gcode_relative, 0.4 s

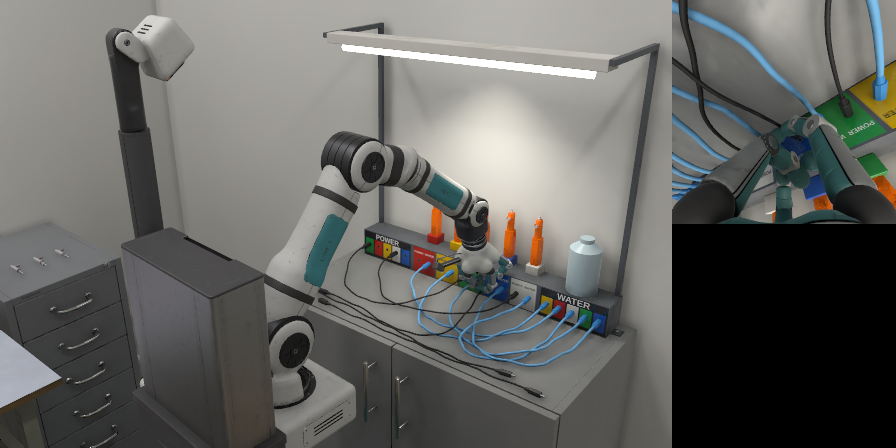R 705 -17 47, 33 2 -94, 94 6 33, 39, tips 0 28 100, 7 -1 143, 16 22 108, -16 22 108, -6 0 143. Base. Camera -586 -856 875, 63 67 -39, 72 -70 -3

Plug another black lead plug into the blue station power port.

G91 G1 X5.7 Y1.2 Z1.8 A-0.1 B-0.8 C-0.5 S38.9
